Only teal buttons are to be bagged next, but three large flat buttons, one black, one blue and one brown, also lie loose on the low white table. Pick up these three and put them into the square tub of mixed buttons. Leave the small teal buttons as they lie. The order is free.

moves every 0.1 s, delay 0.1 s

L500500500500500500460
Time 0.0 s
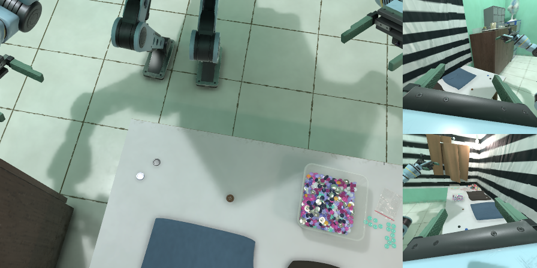C568 R407666336591508459462472412110e370705423 L576653353417507444450538578110e592691442

L492506498501500500460
L479516496503500499460
L468525493504499498500
L462529492505499498500
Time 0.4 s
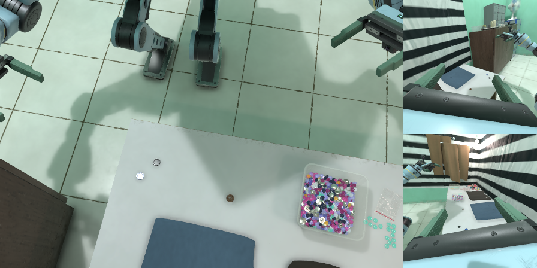C568 R407666336591508459462472412110e370705423 L572656352417508444451537579110e590692443

L460531492506499497500
L460532492507499496460
L459532492507499497460
L459533491508499497470
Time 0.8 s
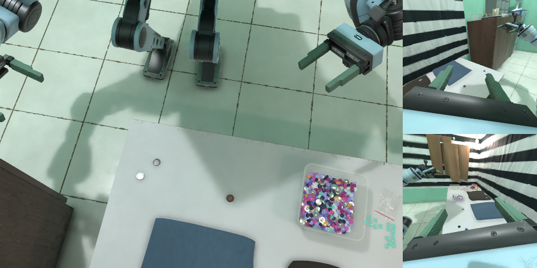C568 R407666336591508459462472412110e370705423 L553671348419518444451532581069e586695447

L460533491508499496500
L460532492508499496500
L460532492509499496500
L460533491509499496500
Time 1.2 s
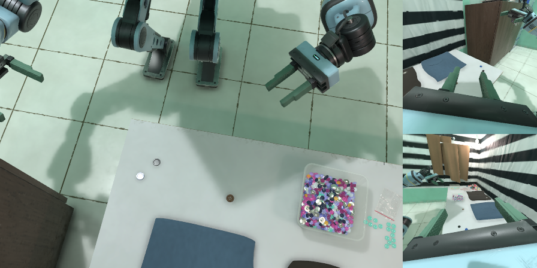C568 R407666336591508459462472412110e370705423 L535685344421528446451524584046e584696447

L460533491509499496500e497508483
L460533492509499496500e493511480
L460532492509499495500e489514478
L460533492509499495500
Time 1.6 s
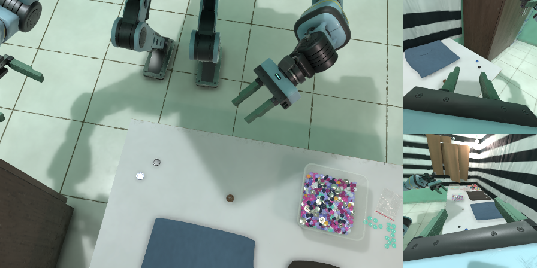C568 R407666336591508459462472412110e370705423 L519698341423538449451517586046e583699440

L460533492508498496500
L460532492508498496500
L460531492508499496500
L460532492507500497500
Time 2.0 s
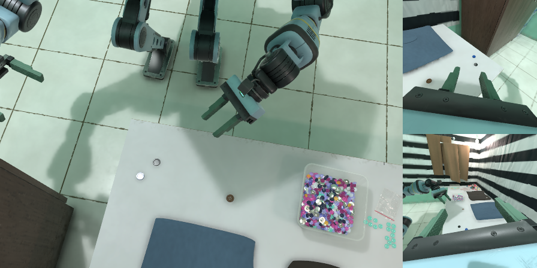C568 R407666336591508459462472412110e370704423 L499713337427550453450508586046e573707431

L460532492507499497500e463517485
L460531492506499497500e461515486
L462529493505499497500e465511488
L466527494504500498500e469508489
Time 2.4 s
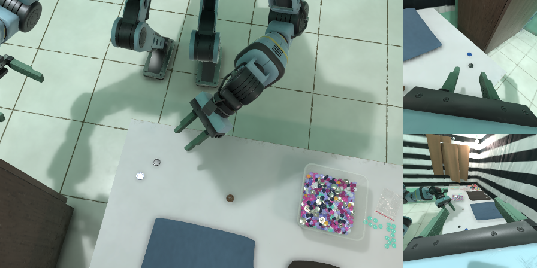C568 R407666336591508459462472412110e370705423 L481727333430557457450502586046e558714424

L470522494503500499500e474505492
L476518495
L485511497
hold
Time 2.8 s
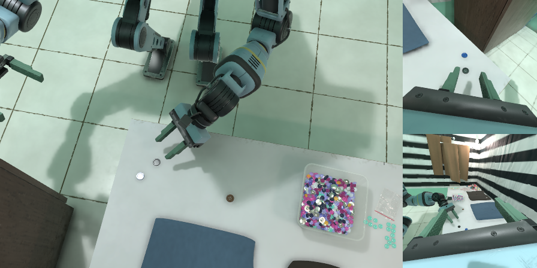C568 R407666336591508459462472412110e370704423 L470736331431559459449500586046e546717420

hold
hold
L500500500
L499502498
L493508492
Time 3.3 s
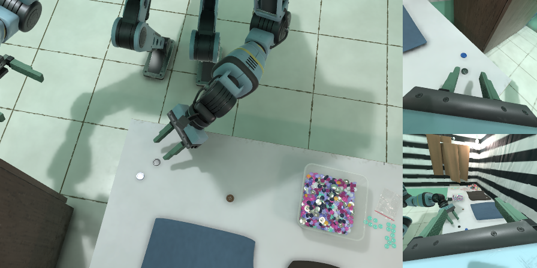C568 R407666336591508459462472412110e370704423 L469737331431559459449500586046e545717420

L488515487
L487518487
L490517489500499500500
L494515493
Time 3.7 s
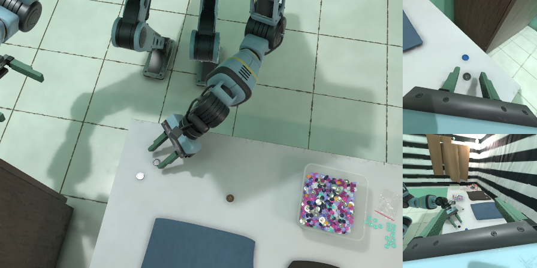C568 R407666336591508459462472412110e370704423 L464742326431559459449500586046e541717416

L497512497
L499507499
hold
hold
L500504501501500500460
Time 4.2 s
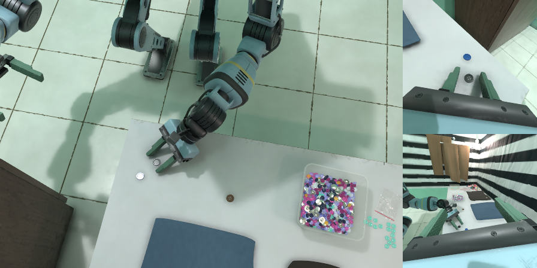C568 R407666336591508459462472412110e370704423 L463747324431559458449501586046e540717414

L500504501501500500460
L500504501501500500460
L499504502501500499470
hold
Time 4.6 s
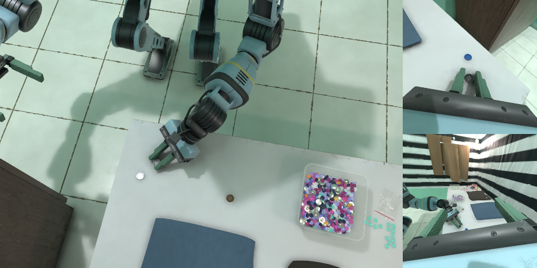C568 R407666336591508459462472412110e370704423 L463747324431559458448501586021e540717414

hold
L500500502501501500500
L502487501
L509471497
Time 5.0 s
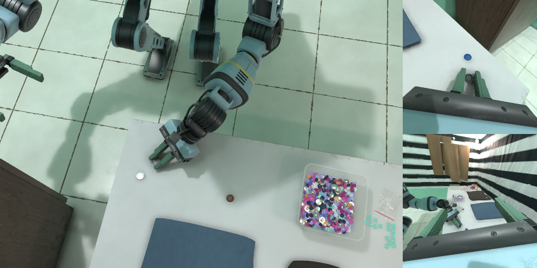C568 R407666336591508459462472412110e370704423 L463747324431559458448501585020e540717414

L524466492500498499500
L538471488501496499500e518498496
L546482485501494500500
L550490484501492499500
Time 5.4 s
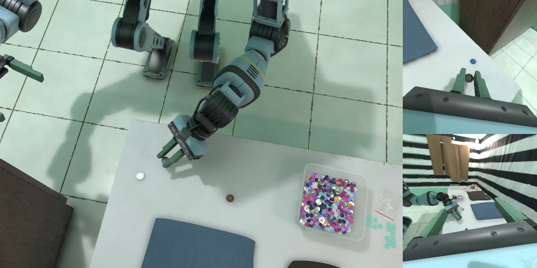C568 R407666336591508459462472412110e370705423 L473734321433560457446500584020e545716412

L552494483502490499500
L553495482502489499500
L553496482501489498500e517495502
L553496483501488498500e514496502
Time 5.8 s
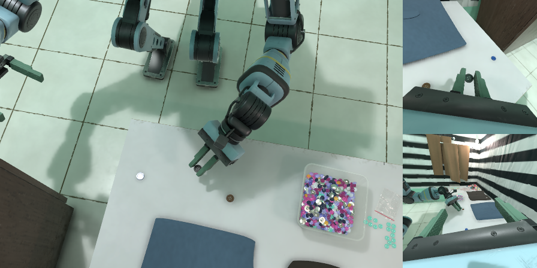C568 R407666336591508459462472412110e370705423 L495730314440562449435499576020e555714412

L553497483502487498500e514496500
L553497483502487498500e514495498
L553496483502487498500e513494497
L553496483502488498500e513494495
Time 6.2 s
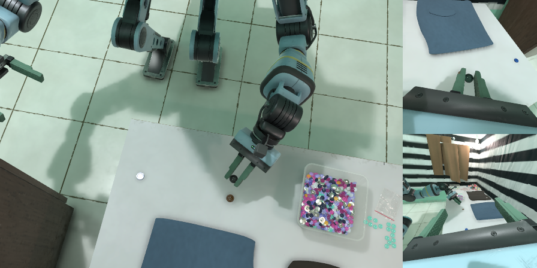C568 R407666336591508459462472412110e370705423 L516729307450564442423499564020e562712412

L553495483502488499500e513494494
L553496484502488499500e513493493
L553496484502489498500e513492491
L553495483501489498500e513492489
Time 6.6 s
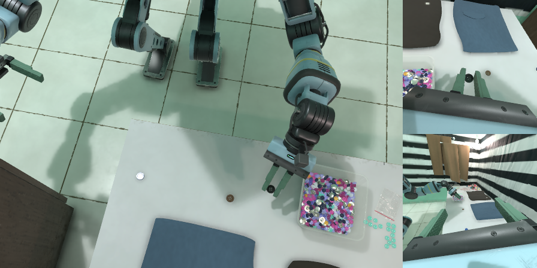C568 R407666336591508459462472412110e370705423 L539727300463567436413498549020e568709410

L553495484501490498500e514491489
L552497484501492499500e514489488
L551500484501494499500e514487486
L547506486e513488487
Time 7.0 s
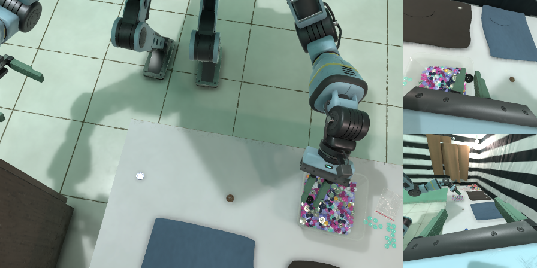C568 R407666336591508459462472412110e370705423 L565725292475569432406500534020e574705404

L537516489
L525524493
L512525497
L504520499
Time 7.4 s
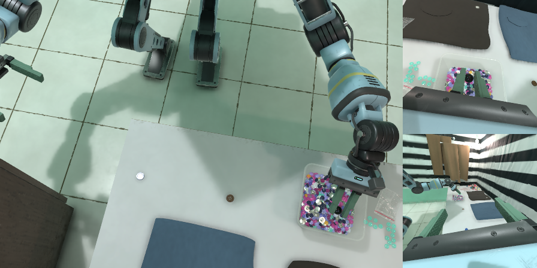C568 R407666336591508459462472412110e370705423 L582731287477570432405500532020e578701400

L501511499
L500504500
hold
hold
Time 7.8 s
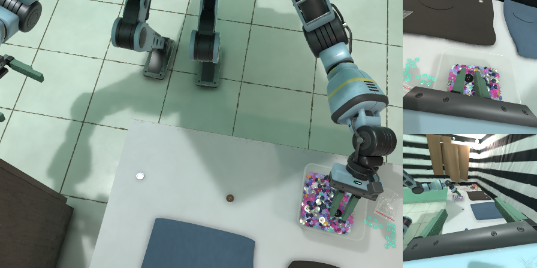C568 R407666336591508459462472412110e370705423 L583736286478570432405500532020e577701399

L500500500500500500526
hold
hold
hold
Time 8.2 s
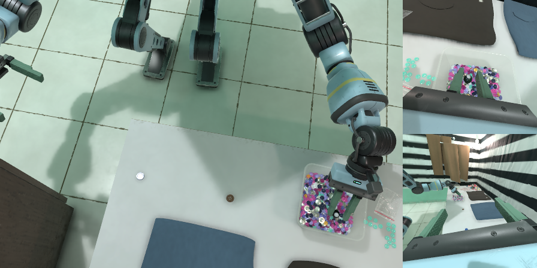C568 R407666336591508459462472412110e370705423 L583737287478570432405500532036e577701399

L499496500
L494481501
L486468503e501500503
L470471507500502500500e495505506
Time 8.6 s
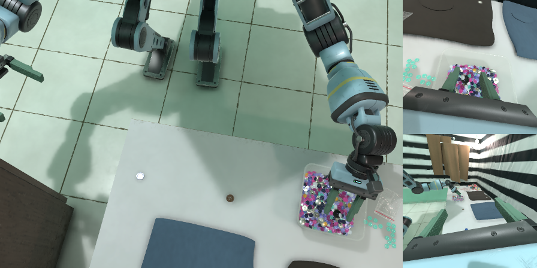C568 R407666336591508459462472412110e370705423 L582733287478570432405500532046e577701400

L455483510499504501500e490509509
L447495512499507501500e487511511
L445502512499509502500e486512510
L445505513498510502500e485511509
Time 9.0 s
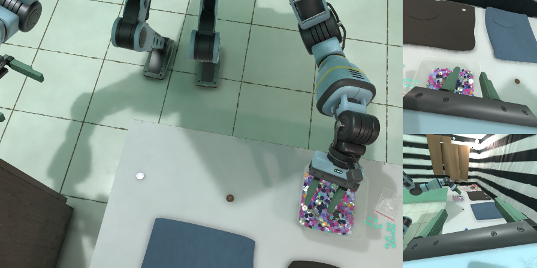C568 R407666336591508459462472412110e370704423 L564725291473569432407500537046e574704403

L445505513498510502500e485510508
L445505513498511502500e485508506
L444506513498512502500e485508505
L444505513498512502500e485507503
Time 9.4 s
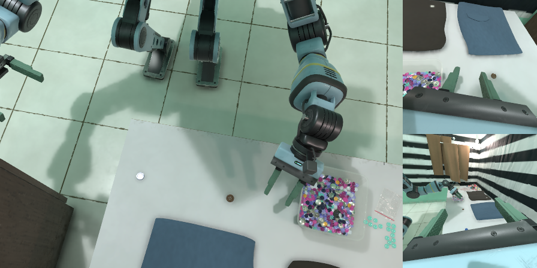C568 R407666336591508459462472412110e370705423 L543727296463566435413499549046e567709407

L445505513498512502500e484507502
L445504513498512502500e484506500
L445504513498512502500e483506499
L445505514498512502500e482505498
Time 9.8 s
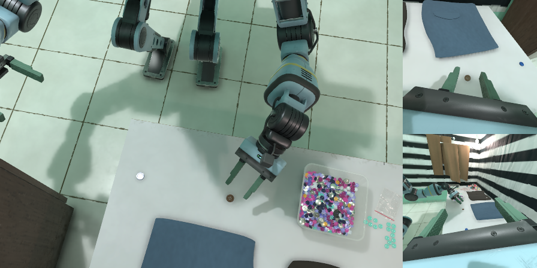C568 R407666336591508459462472412110e370705423 L516729302449563442424499565046e560712408

L445505514498512502500e481505498
L445505514498512502500
L445505513498511502500
L446505513498510501500
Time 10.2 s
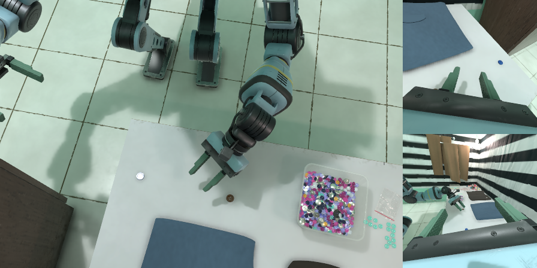C568 R407666336591508459462472412110e370705423 L491732309437560450437499578046e552714407

L447505514499509501500
L451505513499507501500e473503498
L456504511499505501500
L464504509
